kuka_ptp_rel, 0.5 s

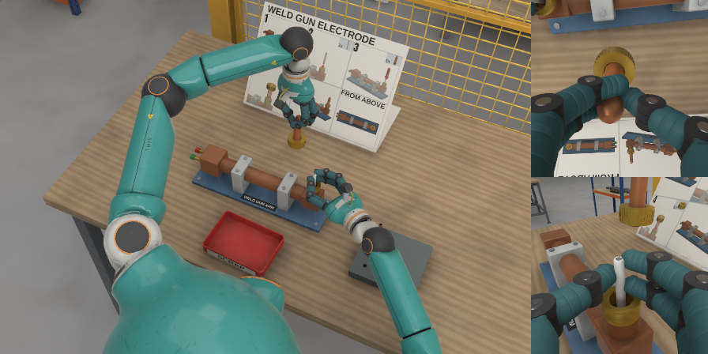R joints 56 26 -42 99 76 -26 64, 504 149 149, 29 95 -11, 96 -29 0, 3, tips 0 -10 145, 12 9 146, -12 10 146. L joints 109 62 -77 73 -76 99 132, 561 259 231, -1 0 -100, -10 100 0, 2, tips 0 9 144, 12 -2 143, -12 -19 148. Torso joints 462. Base. Camera -257 -397 1356, 45 42 -79, 65 -76 -3

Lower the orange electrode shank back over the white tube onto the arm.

R: PTP_REL {A1 0.01, A2 0.01, A3 0.01, A4 0.04, A5 -0.05, A6 -0.01, A7 0.05}
R: GRIP(3.8)
R: SET_thumb({thumb_x 0.0, thumb_y -14.1, thumb_z 5.9})
R: SET_index({index_x 0.0, index_y 10.5, index_z 4.0})
R: SET_middle({middle_x 0.0, middle_y 10.6, middle_z 4.2})
L: GRIP(0.0)
